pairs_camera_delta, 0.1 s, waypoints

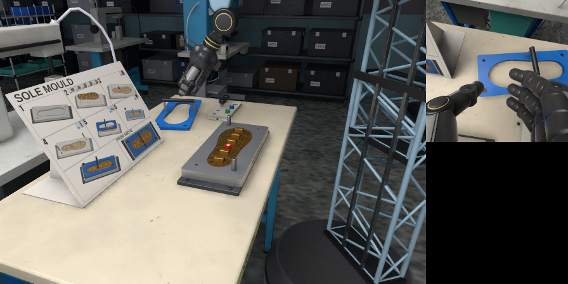R -99 -202 1170, -51 71 48, 23 -43 87, 42, tips 0 -36 176, 30 30 178, 0 30 178, -30 30 178. Camera 454, 0 -91 -42

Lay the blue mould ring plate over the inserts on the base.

position x=-22 y=-15 z=+54 rotation rx=-1.2 ry=+3.9 rz=-15.1 grip=-4 thumb thumb_x=+0 thumb_y=+4 thumb_z=+0 index index_x=+0 index_y=-1 index_z=+0 middle middle_x=+0 middle_y=-1 middle_z=+0 ring ring_x=+0 ring_y=-1 ring_z=+0
